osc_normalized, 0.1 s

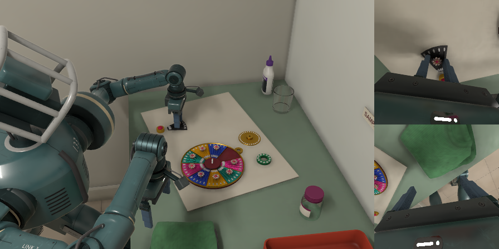R 349 45 153, 0 0 -100, 0 -100 0, 110. L 214 550 29, 0 -1 -100, 14 -99 1, 33. Base. Camera 672 -567 963, -28 73 -62, 94 33 -3

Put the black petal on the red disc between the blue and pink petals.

[0.000, 0.000, 0.000, 0.000, 0.000, 0.000, -1.00, 0.000, 0.000, -0.002, 0.000, 0.000, 0.000, 0.43, 0.000, 0.000, 0.000]
